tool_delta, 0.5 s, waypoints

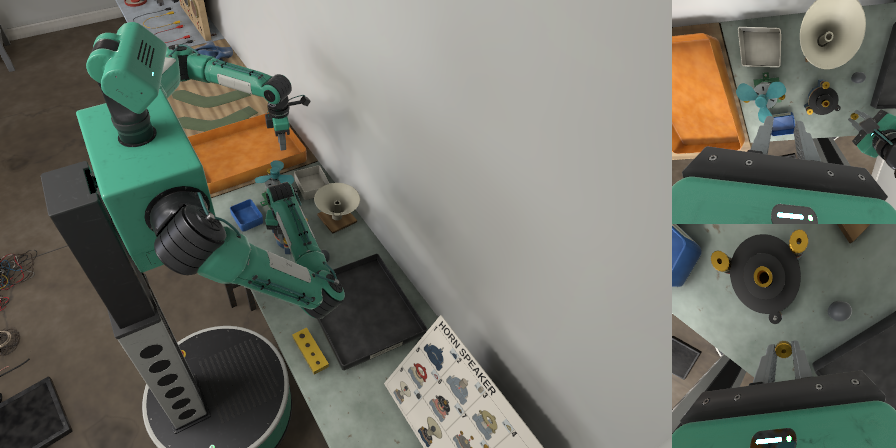R -163 1268 1064, 1 100 1, 100 -1 -6, 22. L -180 1062 1316, 0 100 1, 22 1 -98, 31. Base. Camera 2183, 0 75 67, 100 0 0

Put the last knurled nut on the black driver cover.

R532486508501501496478 L500500500 B500500500
